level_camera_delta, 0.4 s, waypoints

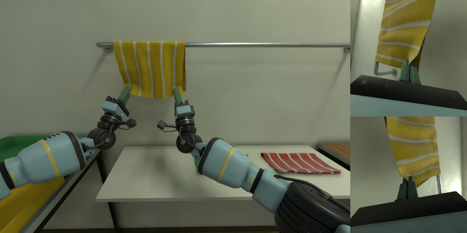R 5 113 540, -21 -68 70, 0 -71 -70, 2. L -185 104 543, 30 -66 69, 0 72 69, 2. Base. Head 0 22. Camera 415, 0 37 93, 100 0 0

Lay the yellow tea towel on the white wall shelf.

R502438353453499499498 L497445356453493495498 B500500500
